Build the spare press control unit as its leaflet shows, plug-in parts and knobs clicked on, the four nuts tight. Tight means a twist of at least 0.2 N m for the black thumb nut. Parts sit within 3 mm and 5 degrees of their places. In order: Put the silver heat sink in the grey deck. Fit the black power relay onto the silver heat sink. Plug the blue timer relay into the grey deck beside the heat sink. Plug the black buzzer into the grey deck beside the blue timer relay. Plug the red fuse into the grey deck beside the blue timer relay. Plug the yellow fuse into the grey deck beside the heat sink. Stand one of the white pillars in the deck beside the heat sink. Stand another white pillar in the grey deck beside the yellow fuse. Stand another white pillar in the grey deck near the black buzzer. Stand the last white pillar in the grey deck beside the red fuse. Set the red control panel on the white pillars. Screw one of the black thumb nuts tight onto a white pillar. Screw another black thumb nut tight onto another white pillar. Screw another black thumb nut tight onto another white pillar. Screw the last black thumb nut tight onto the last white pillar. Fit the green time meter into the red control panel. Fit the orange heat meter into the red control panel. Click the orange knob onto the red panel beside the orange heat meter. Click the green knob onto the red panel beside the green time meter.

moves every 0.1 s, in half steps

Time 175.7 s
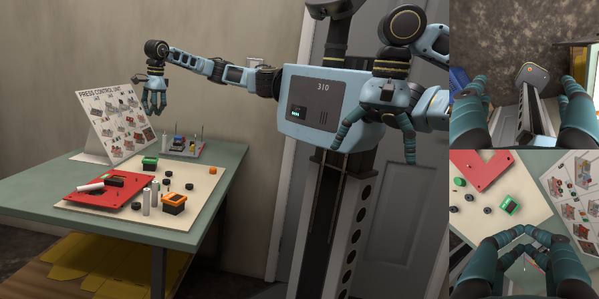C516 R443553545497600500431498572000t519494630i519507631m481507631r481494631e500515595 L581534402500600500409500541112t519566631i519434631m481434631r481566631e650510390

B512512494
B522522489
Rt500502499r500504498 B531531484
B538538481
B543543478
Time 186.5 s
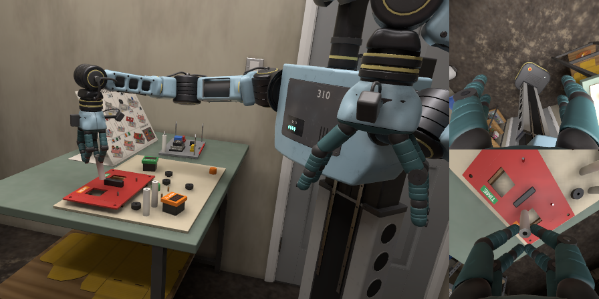C516 R418574467500600499566500425014t519486631i519516631m481507631r481493631e477527516 L552534344500600500416500555112t519566631i519434631m481434631r481566631e618510322

R502470501t500521489i500468482m500471481r500529481
R502472501t500526484i500461473m500465472r500535472
R502480501t500525485
Rt500524487m500466473
Ri500461473
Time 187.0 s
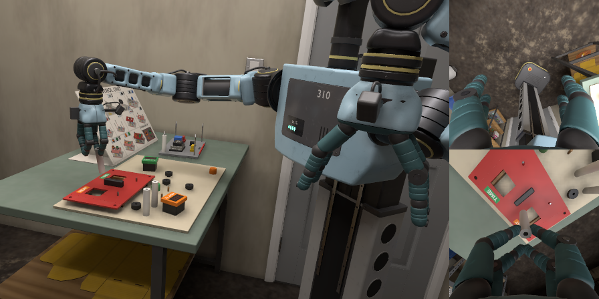C516 R418570467500600499566500425010t519489629i519515631m481505630r481495630e477526516 L552534344500600500416500555112t519566631i519434631m481434631r481566631e618510322

hold
hold
R512486521500504500500t500521490i500465478m500470478r500530478
R523474544499508502500t500518491i500468481m500473481r500528481
R539460574499514504500t500517492i500471483m500475483r500525483
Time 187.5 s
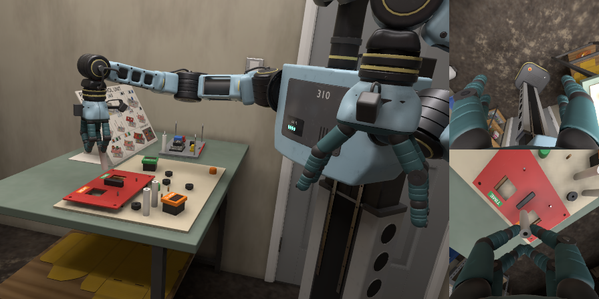C516 R420567471499600499564500423010t519489630i519515631m481505630r481495630e478525519 L552534344500600500416500555112t519566631i519434631m481434631r481566631e618510322

R552452597499518504500t500516493i500472485m500477485r500524485
R559448614499520504500t500515494i500474486m500478487r500522486
R563448620499522502500t500514494i500475487m500479487r500522487
R565454623497522501500m500479488r500521487
R565460623497522501500t500514494i500476488m500480488r500520488
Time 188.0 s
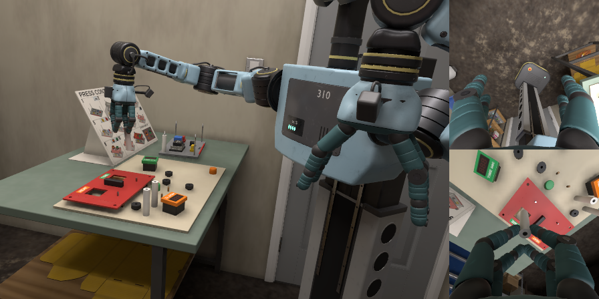C516 R432557494495600498551501414011t519488630i519515631m481505630r481495630e492520539 L552534344500600500416500555112t519566631i519434631m481434631r481566631e618510322

R566466625497522503500
R567472628497522503500t500513494i500477488
R569480630497522503500e617462560
R567486630497524501500m500480489r500519489e619468548
R567492630497524503500t500513495
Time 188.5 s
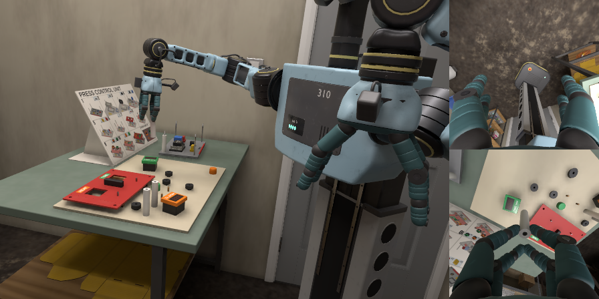C516 R445552521491600497537500407011t519488630i519515631m481505630r481495630e516511554 L552534344500600500416500555112t519566631i519434631m481434631r481566631e618509321

R567498628497524503500
R567500628497522503500
R567502628497522503500
R567502628497522503500
R567504628497524503500e587498497
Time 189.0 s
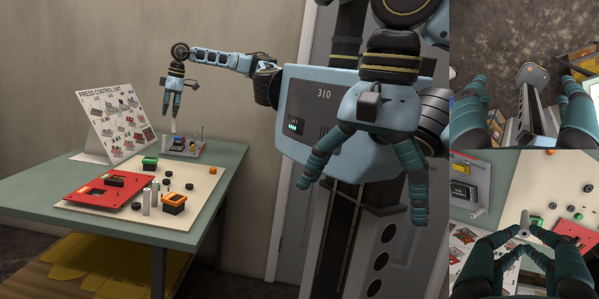C516 R459553549487599495521498402011t519487631i519514630m481505630r481495630e540506558 L552534344500600500416500555112t519566631i519434631m481434631r481566631e618509321

R567506628497524503500e573504495
R568510626497522503500e568510493
R565514623497522503500e555510493
R562518618497520503500e540510494
R551522595497518503500t500514494i500478490m500481489e527510496
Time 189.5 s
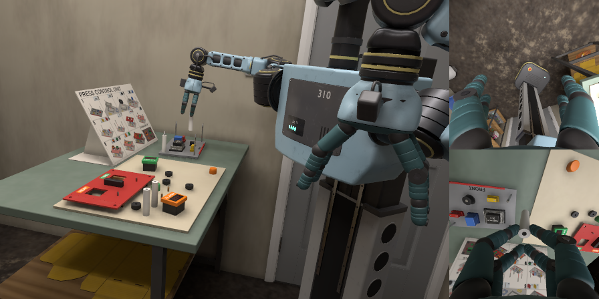C516 R472556575484598494505495400011t519487631i519514630m481505630r481495630e553508557 L552534345500600500416500555112t519566631i519434631m481434631r481566631e618510321

R538522570499514502500e518510497
R521516539
hold
hold
hold
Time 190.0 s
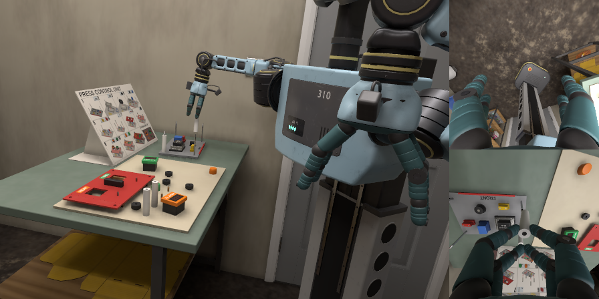C516 R476559582483598495500495400011t519487631i519514631m481505630r481495630e556509556 L552534345500600500416500555112t519566631i519434631m481434631r481566631e618510321

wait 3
R501498498
hold
hold
R503506499504498501500
R503514499508498501500
R503518499
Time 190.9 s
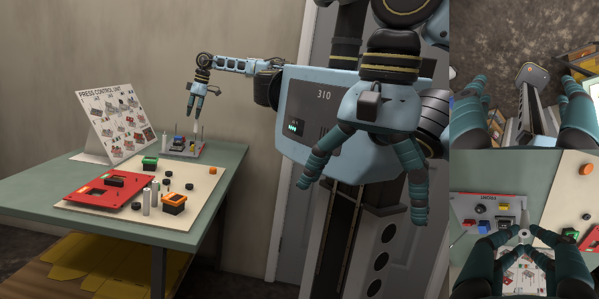C516 R476560582483598496501497400011t519487631i519514631m481505630r481495630e557509556 L552534345500600500416500555112t519566631i519434631m481434631r481566631e618510321

R503518499
R503516499
R500514500
R500516500
R500520500
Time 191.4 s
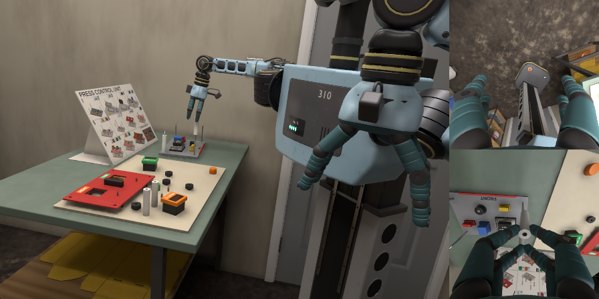C516 R476562581483598498501499400010t519488630i519514631m481505630r481495630e557509556 L553534344500600500416500555112t519566631i519434631m481434631r481566631e618510321

R499524502
R499526504
hold
hold
hold
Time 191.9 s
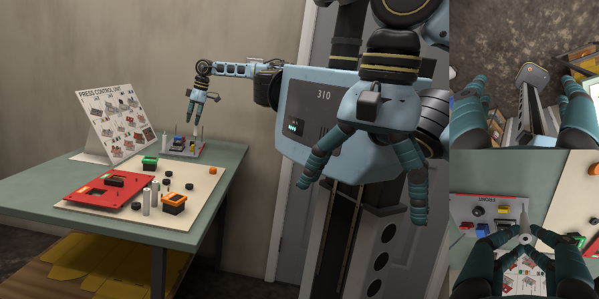C516 R476566582483599498501498400011t519488630i519515631m481505630r481495630e557510556 L552534345500600500416500555112t519566631i519434631m481434631r481566631e618510321

hold
R503518499
R503540499
R501560498
R500566500e499520502
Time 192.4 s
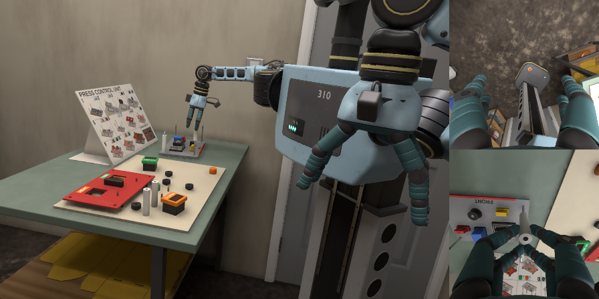C516 R476573582483599498501498400011t519488630i519515631m481505630r481495630e557511556 L552534345500600500416500555112t519566631i519434631m481434631r481566631e618510321

R500566500e495522503
R501564498e495520503
R501552496e497516501
R501538498
hold
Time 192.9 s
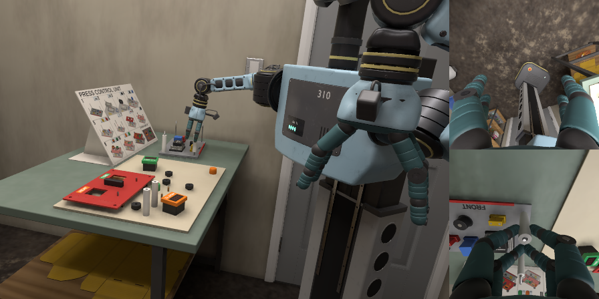C516 R476584582483599498501498400011t519488630i519514631m481505630r481495630e556515557 L552534345500600500416500555112t519566631i519434631m481434631r481566631e618510321

R503508499
hold
hold
R501490498
R501482498
R501474498
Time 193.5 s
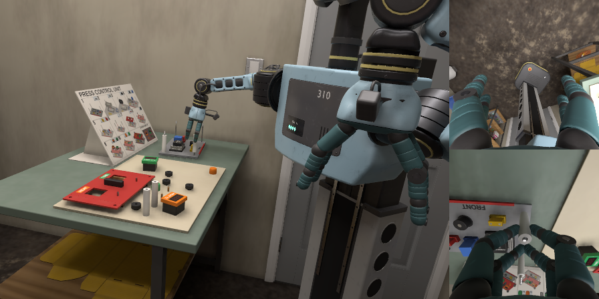C516 R476583582483598498501498400011t519488630i519514631m481505630r481495630e556515557 L552534345500600500416500555112t519566631i519434631m481434631r481566631e618510321

R503472499
R503472499
R501472498
R501472498
R501472498t500513495i500477488
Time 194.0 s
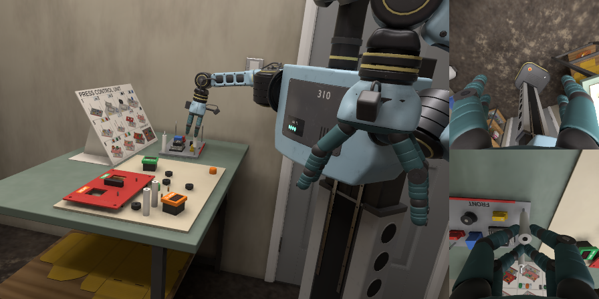C516 R476578582483598498501499400011t519488630i519514631m481505630r481495630e556513556 L552534345500600500416500555112t519566631i519434631m481434631r481566631e618510321

R501472498
R501472498
R503472499
R503472499e500500500
R501472498
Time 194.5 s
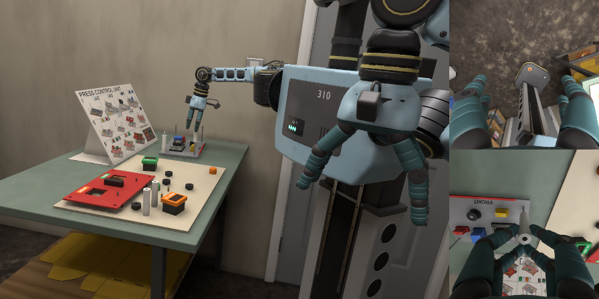C516 R476572582483598498501499400011t519487631i519514631m481505630r481495630e557511556 L552534345500600500416500555112t519566631i519434631m481434631r481566631e618510321

R501472498
R501472498
R503472499
R503472499
R500472500
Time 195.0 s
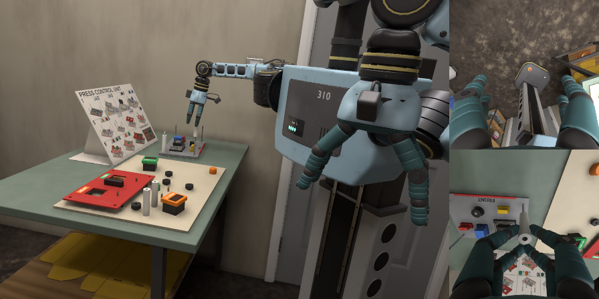C516 R476567582483598498501499400011t519487631i519514631m481505630r481495630e557510556 L552534345500600500416500555112t519566631i519434631m481434631r481566631e618510321

R500472500
R501472498
R501472498
R503474499
R502482501
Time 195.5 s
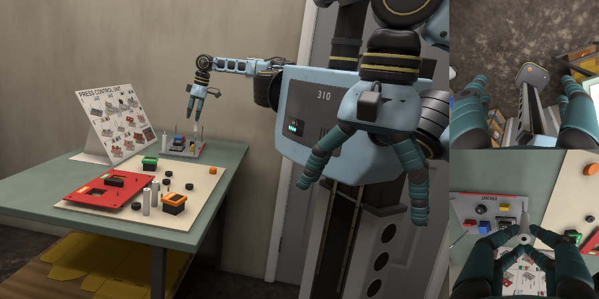C516 R476561582483598498501498400011t519487631i519514630m481505630r481495630e557508556 L552534345500600500416500555112t519566631i519434631m481434631r481566631e618510321

hold
hold
hold
R502506501503502503500
R502510501507502504500
R502514501507502504500
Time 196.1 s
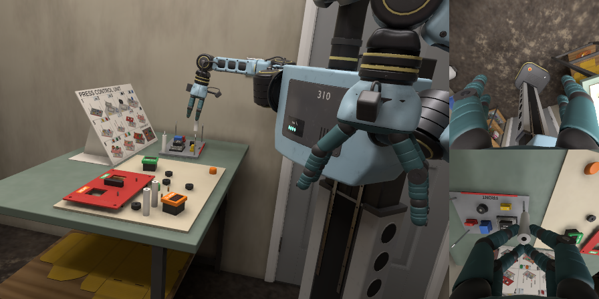C516 R476561582482598500500500400011t519487631i519514630m481505630r481495630e558508555 L552534345500600500416500555112t519566631i519434631m481434631r481566631e618510321

R501516498
R500516500
R500518500e499512502
R502516501
R503514499
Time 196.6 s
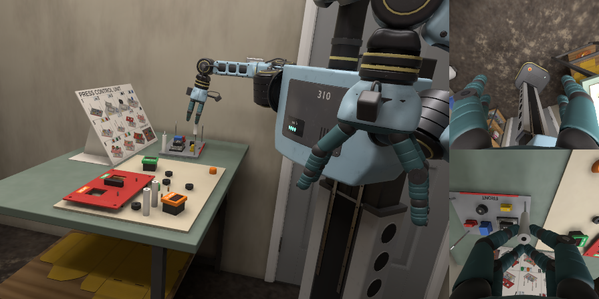C516 R476564582481598502500502400011t519487631i519514630m481505630r481495630e559510555 L552534345500600500416500555112t519566631i519434631m481434631r481566631e618510321

R503510499
hold
hold
hold
R500520500
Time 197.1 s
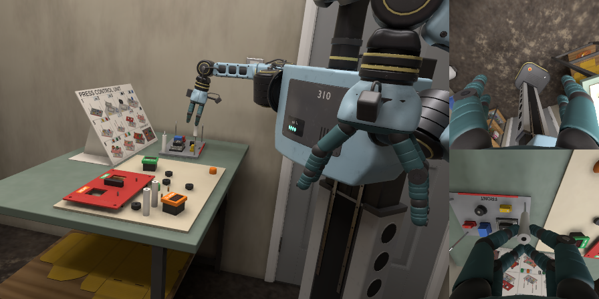C516 R476566582481598502500502400011t519487631i519514630m481505630r481495630e559510555 L552534345500600500416500555112t519566631i519434631m481434631r481566631e618510321

R500540500
R500558500
R503568499t500514494i500479490
R500568500e499522502
R503564499
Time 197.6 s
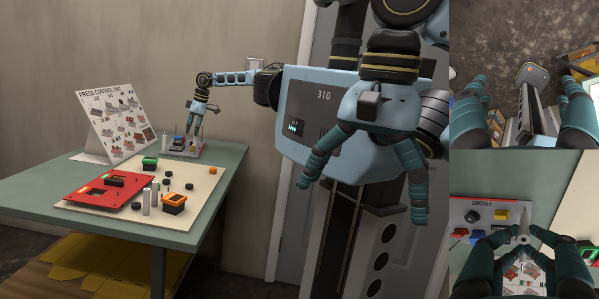C516 R476577582481598502500502400011t519487631i519514630m481505630r481495630e558513556 L552534345500600500416500555112t519566631i519434631m481434631r481566631e618510321

R503552499
R503538499
hold
R500508500
hold
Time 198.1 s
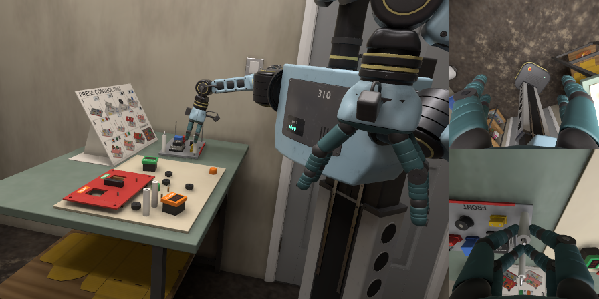C516 R476585582481598502500502400011t519487631i519514630m481505630r481495630e557515556 L552534345500600500416500555112t519566631i519434631m481434631r481566631e618510321

hold
hold
R503490499
R503482499
R503474499
R500472500
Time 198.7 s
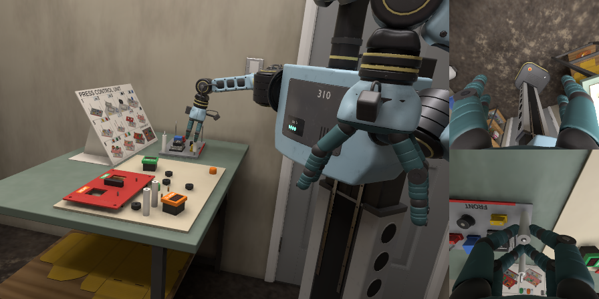C516 R476583582481598502500502400011t519487631i519514630m481505630r481495630e558514556 L552534345500600500416500555112t519566631i519434631m481434631r481566631e618510321

R502472501
R502472501
R500472500
R500472500
R500472500e507500498
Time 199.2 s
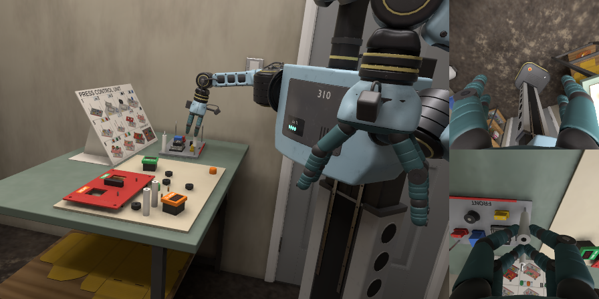C516 R476577582481598502500502400011t519487631i519514630m481505630r481495630e558512556 L552534345500600500416500555112t519566631i519434631m481434631r481566631e618510321

R503472499
R501472498
R501474498
R500474500
R500472500
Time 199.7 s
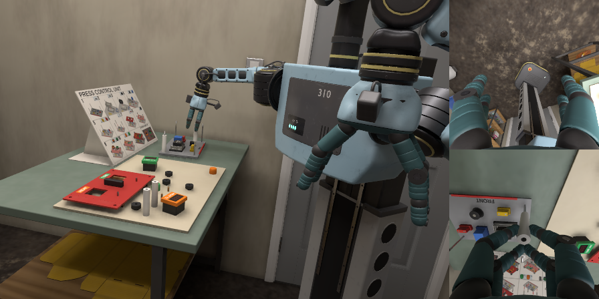C516 R476571582481598502500502400011t519487631i519514630m481505630r481495630e559512556 L552534345500600500416500555112t519566631i519434631m481434631r481566631e618509321

R502472501
R502472501
R503474499
R501472498
R501472498
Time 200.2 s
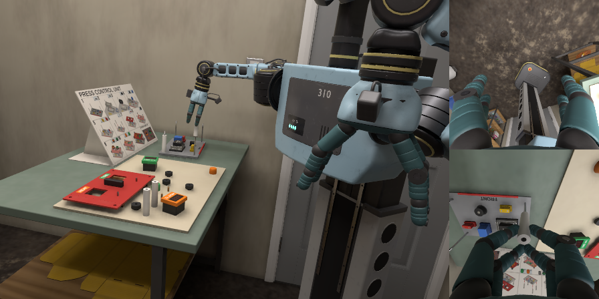C516 R476566582481598502500502400011t519487631i519514630m481505630r481495630e559510555 L552534345500600500416500555112t519566631i519434631m481434631r481566631e618509321

R500472500
R500474500
R500476500
R500482500
hold
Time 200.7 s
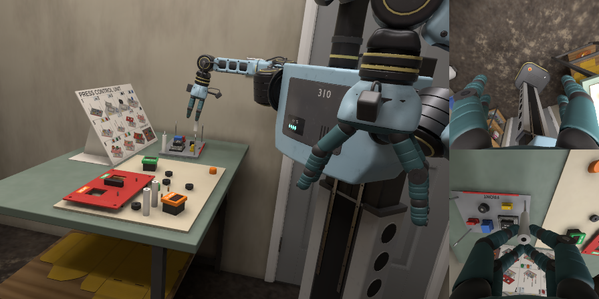C516 R476561582481598502500502400011t519487631i519514630m481505630r481495630e559508555 L552534345500600500416500555112t519566631i519434631m481434631r481566631e618509321

hold
hold
R501504498
R501510498503498499500e497508501
R501516498
R501516498
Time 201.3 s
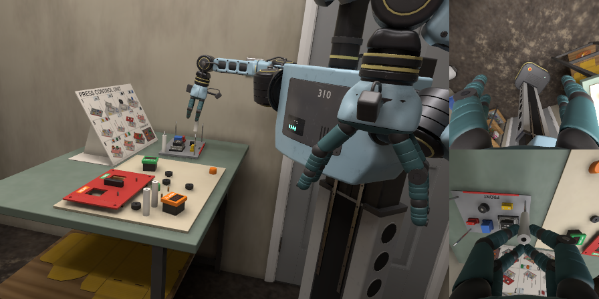C516 R476562582481598502501503400011t519487631i519514630m481505630r481495630e558509555 L552534345500600500416500555112t519566631i519434631m481434631r481566631e618510321

R501516498
R503514499
R503514499
R502514501
hold
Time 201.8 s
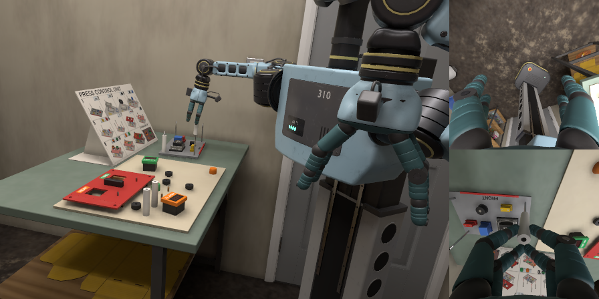C516 R476565582481598503501503400011t519487631i519514630m481505630r481495630e558510556 L552534345500600500416500555112t519566631i519434631m481434631r481566631e618510321

hold
hold
hold
R501518498
R501540498
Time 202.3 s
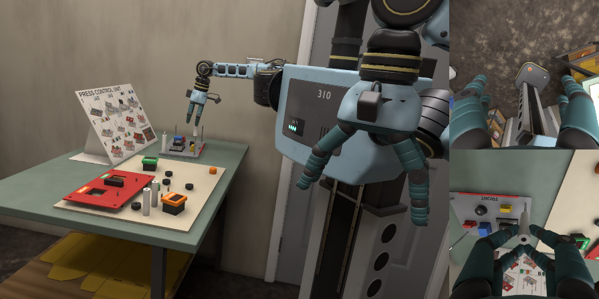C516 R476567582481598503501503400011t519487631i519514630m481505630r481495630e558510556 L552534345500600500416500555112t519566631i519434631m481434631r481566631e618510321

R501558498
R500566500e499520502
R502566501e499522502
R502564501t500515493i500480490
R503552499
